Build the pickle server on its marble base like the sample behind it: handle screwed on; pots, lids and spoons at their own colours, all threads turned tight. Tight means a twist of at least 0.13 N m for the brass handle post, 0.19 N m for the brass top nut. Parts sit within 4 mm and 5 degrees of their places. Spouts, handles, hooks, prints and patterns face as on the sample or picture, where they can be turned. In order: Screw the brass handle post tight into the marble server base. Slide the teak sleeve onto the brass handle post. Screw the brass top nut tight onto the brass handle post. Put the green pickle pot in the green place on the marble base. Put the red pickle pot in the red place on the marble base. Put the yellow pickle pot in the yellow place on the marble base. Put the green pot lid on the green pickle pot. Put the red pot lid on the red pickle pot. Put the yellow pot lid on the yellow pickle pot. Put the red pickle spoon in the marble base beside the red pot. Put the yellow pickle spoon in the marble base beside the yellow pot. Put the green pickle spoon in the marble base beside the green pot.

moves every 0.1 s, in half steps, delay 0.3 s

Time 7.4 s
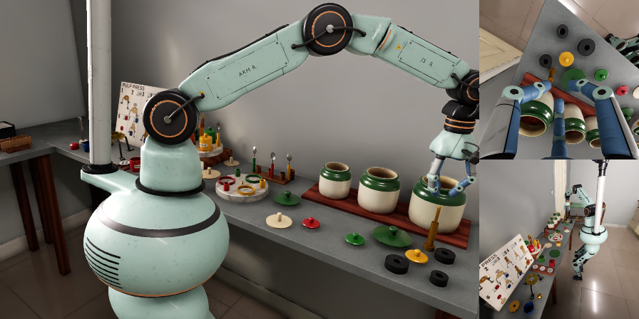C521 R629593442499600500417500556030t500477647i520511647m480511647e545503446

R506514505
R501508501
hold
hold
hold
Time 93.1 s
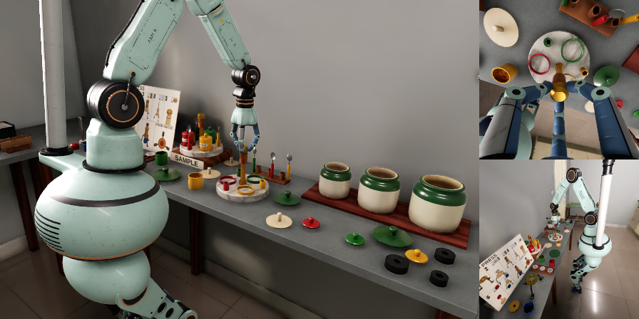C521 R507601537500600500555500417024t500480646i518510646m483510646e461472507

R500498500499616499500
R500498500499610499500
R500500500500568500500
R500500500500524500500
R500498500500504500500
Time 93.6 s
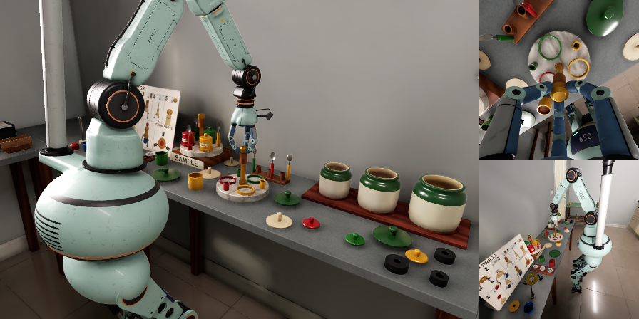C521 R507601537500600500460500408023t500481646i518510646m483510646e461472507

hold
Rt500511495i486493493m513491493
R500500500500498500500t500504499i495497498m505497498
R500500500500494500500t500499500i501500500m499501500
R500498500500480500500t500497500i502501500m497502500
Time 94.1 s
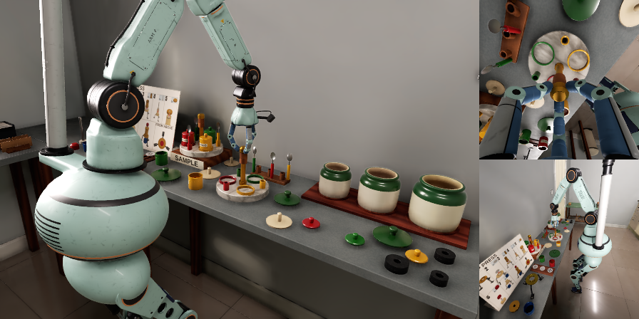C521 R507601537500600500434500425024t500481646i518510646m483510646e461472507

R501500499500460500500t500496500i503502500m496502500
R500500497500426500500
R499500499500398500500
R500500500500386500500t500498500i501501500m499501500
R500500500500384500500i501501500m499501500
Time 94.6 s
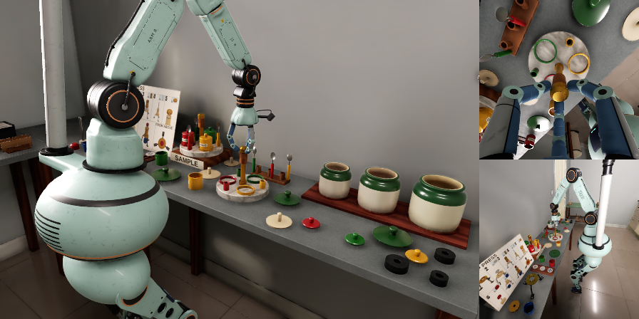C521 R507601537500600500454500411031t500477646i521512646m479512646e461472507

R500500500501384501500
R500500500501382501500t500499500
R500500500500382500500i501500500
R500500500500382500500
R500500500500382500500
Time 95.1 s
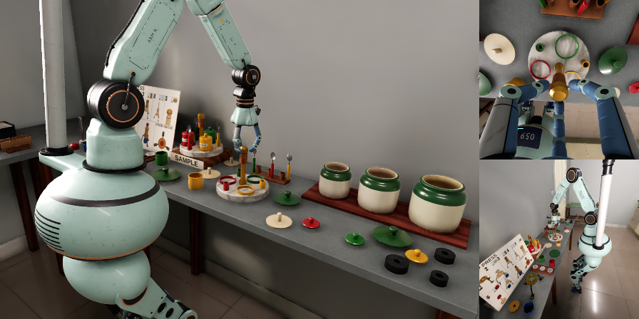C521 R507601537500600500565500424036t500474646i522513646m477513646e461472507

R500500500500384500500
R500500500500382500500
R500500500500384500500
R500500500500382500500
R500500500499384501500
